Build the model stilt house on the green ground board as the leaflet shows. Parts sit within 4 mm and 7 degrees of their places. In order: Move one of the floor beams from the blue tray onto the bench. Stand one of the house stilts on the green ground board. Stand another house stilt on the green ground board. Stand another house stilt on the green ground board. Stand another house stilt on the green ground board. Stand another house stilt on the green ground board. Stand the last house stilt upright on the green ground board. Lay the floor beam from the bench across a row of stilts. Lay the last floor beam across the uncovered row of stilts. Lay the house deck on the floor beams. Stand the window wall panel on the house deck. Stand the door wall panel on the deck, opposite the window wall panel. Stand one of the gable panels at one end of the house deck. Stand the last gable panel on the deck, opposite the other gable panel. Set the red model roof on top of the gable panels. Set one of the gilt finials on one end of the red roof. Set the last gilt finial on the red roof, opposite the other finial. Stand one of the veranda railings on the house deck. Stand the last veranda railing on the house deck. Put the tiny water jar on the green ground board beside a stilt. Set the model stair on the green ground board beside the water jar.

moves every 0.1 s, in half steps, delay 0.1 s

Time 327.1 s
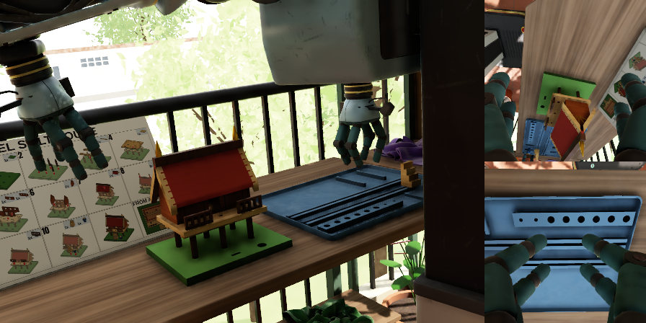C514 R561570504500600500416500446036t519473631i519526631m481525631r481474631e627481501 L427540426514598516426500567112t519566631i519434631m481434631r481566631e434493342

R666518578e555432423
R663540580e536458444
R660564580
R648580574
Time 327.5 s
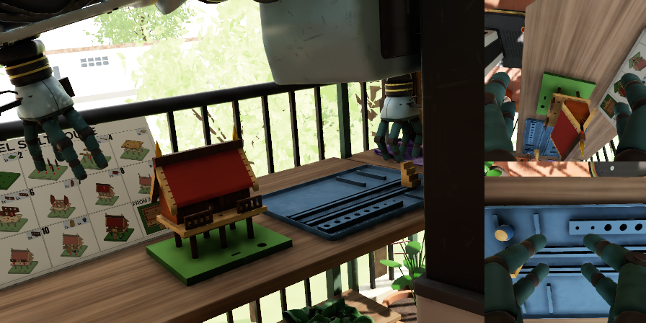C514 R586574516500600500416500446038t519473631i519527631m481526631r481473631e637470489 L427540426514598516426500567112t519566631i519434631m481434631r481566631e434493343

R632582564502500499500
R601566549
R569546533
R538524518
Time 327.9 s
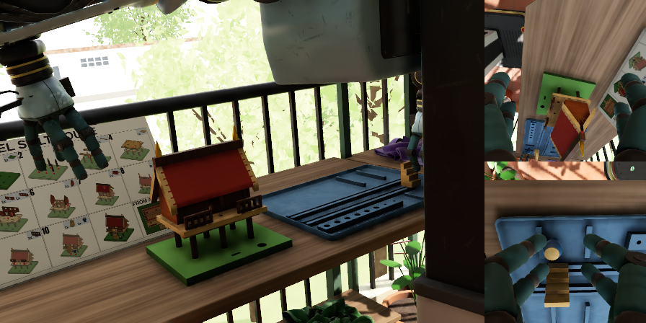C514 R606586526500600500416499446038t519473631i519527631m481526631r481473631e637471489 L427540426514598516426500567112t519566631i519434631m481434631r481566631e434493343

hold
hold
hold
R502500499
hold
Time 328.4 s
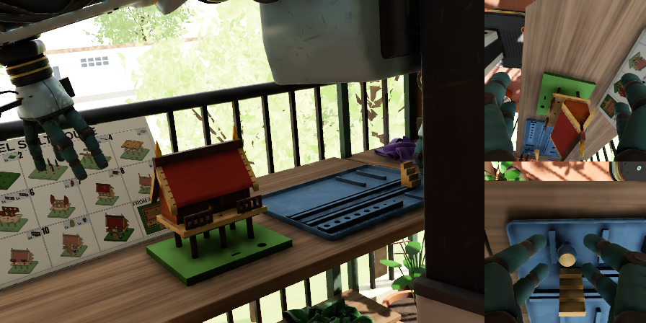C514 R609588528500600500416500446038t519473631i519527631m481526631r481473631e636472490 L427540426514598516426500567112t519566631i519434631m481434631r481566631e434493343

R500502497
R499506496
R496516495500502500500
R497530497
R497542497
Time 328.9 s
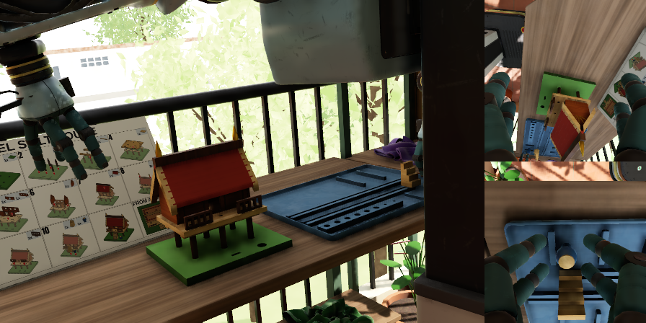C514 R609589528500600500416500447038t519473631i519527631m481526631r481473631e636472491 L427540426514598516426500567112t519566631i519434631m481434631r481566631e434493343

R500542497
R500534497
hold
hold
